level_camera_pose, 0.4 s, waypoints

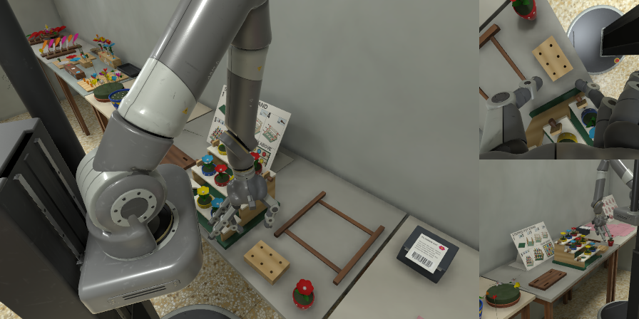R -1 695 544, 10 98 -20, -99 8 -12, 63, tips 0 -44 176, 30 125 157, 0 42 178, -30 125 157. Base. Camera 856, -4 63 78, 100 6 0
R500674386510598480401508488063t500500500i500500500m500500500r500500500 B500500500

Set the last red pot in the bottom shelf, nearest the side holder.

R522679357515591461404504473063m500499500
